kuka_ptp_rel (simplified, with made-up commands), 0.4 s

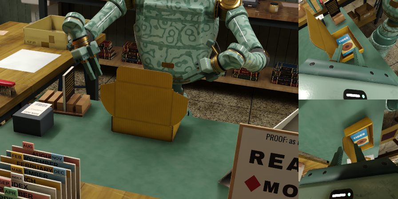R joints 56 25 -23 84 119 -139 9, 549 -201 223, 4 44 -90, -97 23 7, 35. L joints 57 33 -32 79 145 -123 124, 501 159 248, -23 -77 -60, -76 52 -38, 35. Torso joints 358. Base. Camera 2016 378 839, -88 -22 -41, -26 96 5

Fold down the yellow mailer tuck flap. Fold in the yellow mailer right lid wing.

R: PTP_REL {A1 3.51, A2 -4.91, A3 3.81, A4 -11.20, A5 -1.08, A6 -3.02, A7 -16.53}
L: PTP_REL {A1 -2.59, A2 -0.98, A3 3.75, A4 -8.23, A5 7.12, A6 7.56, A7 2.84}
